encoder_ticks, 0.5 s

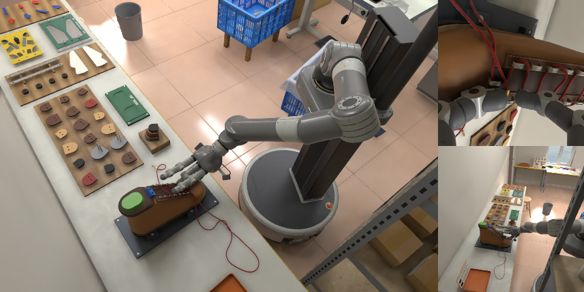R joints -70 70 -56 123 -1 -64 70, 667 237 110, 76 33 -56, 43 39 81, 7, tips 0 -16 157, 30 124 157, 0 15 160, -30 123 159. Torso joints 865. Base. Camera 701 771 1128, -16 -55 -82, -98 21 5
1250,2844,1412,3442,2034,1317,2848,7,0,-16,157,30,124,157,0,15,160,-30,123,159,865,0,0,2048

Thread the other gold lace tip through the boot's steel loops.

1212,2862,1354,3473,1994,1278,2784,10,0,-18,159,30,124,157,0,14,160,-30,125,157,865,0,0,2048
